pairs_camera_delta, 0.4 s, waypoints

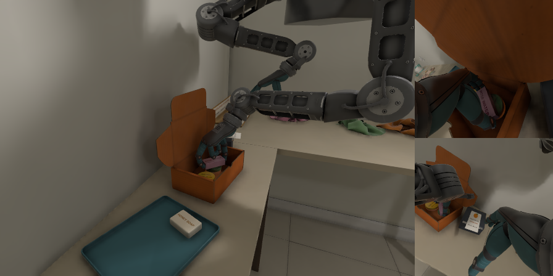R 219 -120 843, -4 96 28, -94 -13 32, 96, tips 15 -12 123, 21 106 124, 4 106 125, -13 107 122. L 19 77 758, 0 92 39, 88 -18 43, 70, tips 15 -3 125, 23 -88 125, 6 -88 125, -10 -42 56. Base. Camera 419, 0 -92 -40

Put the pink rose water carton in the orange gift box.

R: position x=+0 y=+0 z=+0 | L: position x=+0 y=+5 z=+2 rotation rx=+0.1 ry=+0.0 rz=+0.0 grip=-9 thumb thumb_x=+0 thumb_y=-4 thumb_z=+0 index index_x=+0 index_y=+2 index_z=+0 middle middle_x=+0 middle_y=+2 middle_z=+0 ring ring_x=+0 ring_y=-1 ring_z=+0 | base forward=+0 left=+0 turn_left=+0.0
